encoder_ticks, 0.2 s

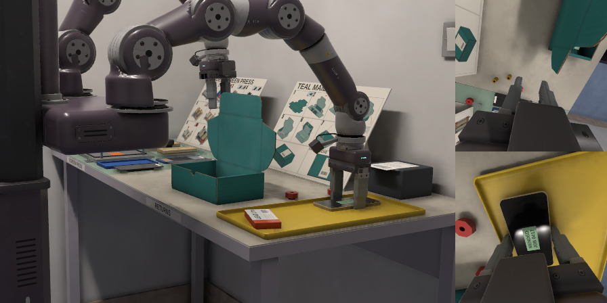R joints 9 63 12 66 0 39 -4, 558 -268 16, 1 0 -100, -9 -100 0, 72. L joints 3 29 12 90 8 49 -96, 497 184 209, 0 -11 -99, -100 -5 1, 34. Torso joints 727. Base. Camera -494 -1302 352, 56 81 -15, 83 -56 1
2152,2766,2184,2799,2050,2487,2001,72,2079,2382,2185,3071,2143,2609,961,34,727,0,0,2048

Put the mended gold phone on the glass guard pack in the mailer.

2153,2768,2182,2796,2051,2490,1999,68,2079,2382,2185,3071,2143,2609,961,34,727,0,0,2048
